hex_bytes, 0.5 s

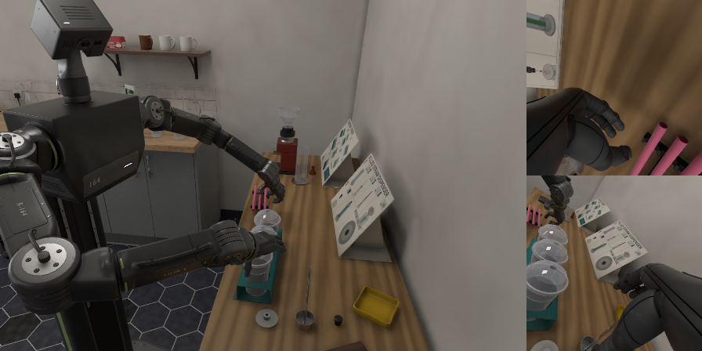R 8 543 649, 11 96 26, 65 -27 71, 81, tips 13 -12 103, 18 87 105, 3 91 105, -11 91 102, -23 88 86. L 54 736 1288, -35 73 59, -89 -46 4, 18, tips 13 -24 105, 20 -54 105, 5 -55 105, -8 -34 56, -18 -33 50. Base. Camera 808, 1 43 90, 100 -2 0

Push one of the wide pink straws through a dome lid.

80080080080080080000080080080080080080080080080080080080080080080086F8068B280D7F57F1C6E800800800800800800800800800800800800800800800800800800
